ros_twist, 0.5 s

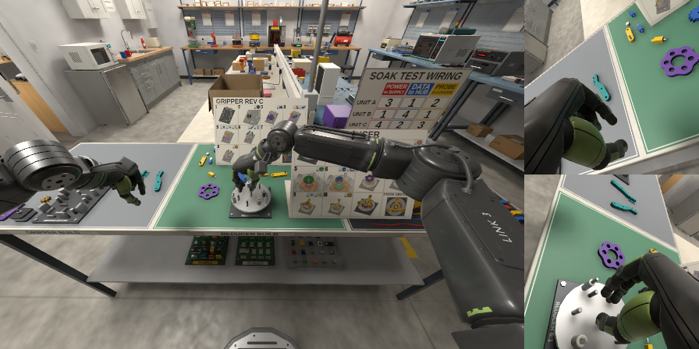R 510 53 993, 1 0 -100, 37 93 0, 19, tips 15 30 124, 24 64 126, 6 64 126, -10 40 66, -21 39 59. L 433 345 1031, 1 0 -100, -99 -13 -1, 12, tips 15 -28 125, 15 -66 126, 6 -44 74, -10 -40 66, -21 -39 60. Base. Head 0 41. Camera 107 2 1400, 75 0 -66, 0 -100 0

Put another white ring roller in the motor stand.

right_twist: {linear: {x: -0.130, y: -0.134, z: 0.003}, angular: {x: -0.01, y: 0.00, z: -0.33}}
right_gripper: {position: 0.019}
right_thumb: {thumb_x: 0.000, thumb_y: 0.000, thumb_z: 0.000}
right_index: {index_x: 0.000, index_y: 0.000, index_z: 0.000}
right_middle: {middle_x: 0.000, middle_y: 0.000, middle_z: 0.000}
right_ring: {ring_x: 0.000, ring_y: 0.000, ring_z: 0.000}
right_little: {little_x: 0.000, little_y: 0.000, little_z: 0.000}
left_twist: {linear: {x: 0.000, y: 0.000, z: 0.000}, angular: {x: 0.00, y: 0.00, z: 0.00}}
left_gripper: {position: 0.011}
left_thumb: {thumb_x: 0.000, thumb_y: 0.000, thumb_z: 0.000}
left_index: {index_x: 0.000, index_y: 0.000, index_z: 0.000}
left_middle: {middle_x: 0.000, middle_y: 0.000, middle_z: 0.000}
left_ring: {ring_x: 0.000, ring_y: 0.000, ring_z: 0.000}
left_little: {little_x: 0.000, little_y: 0.000, little_z: 0.000}
cmd_vel: {linear: {x: 0.000, y: 0.000}, angular: {z: 0.000}}
head: {pan: 0.00, tilt: 0.00}
